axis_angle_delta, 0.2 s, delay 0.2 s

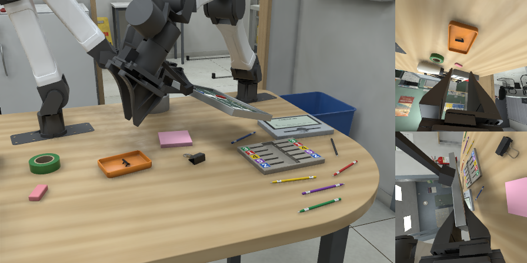R 259 -6 127, 69 66 -30, -6 -37 -93, 13. L 337 -174 113, 5 -62 -78, 100 9 -1, 38. Camera 1079 -422 401, -82 43 -38, 47 88 0

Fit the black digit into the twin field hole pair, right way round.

right position: -2.9 1.1 0.7; rotation: -0.52 -0.85 0.13 4.4; gripper: 0.3
left position: -1.2 -1.6 -5.0; rotation: 0.59 -0.51 -0.63 1.1; gripper: 3.8
